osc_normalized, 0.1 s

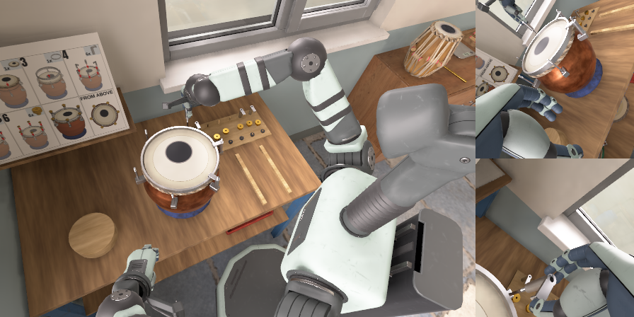R 570 -208 334, 1 3 -100, 64 -77 -2, 31, tips 13 17 104, 20 60 105, 5 60 105, -8 35 47. L 397 242 322, -3 -1 -100, -51 86 0, 43, tips 13 -12 105, 20 -67 105, 5 -67 105, -8 -34 55. Base. Camera 246 316 1012, 13 -54 -83, -90 -42 13

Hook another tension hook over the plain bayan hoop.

[0.002, 0.000, -0.011, 0.000, 0.000, 0.000, 0.60, 0.000, 0.000, 0.000, 0.000, 0.000, 0.000, 0.000, 0.000, 0.000, 0.000, 0.000, 0.000, 0.000, 0.000, 0.000, 0.000, 0.000, 0.000, -0.07, 0.000, 0.000, 0.000, 0.000, 0.000, 0.000, 0.000, 0.000, 0.000, 0.000, 0.000, 0.000, 0.000, 0.000, 0.000]
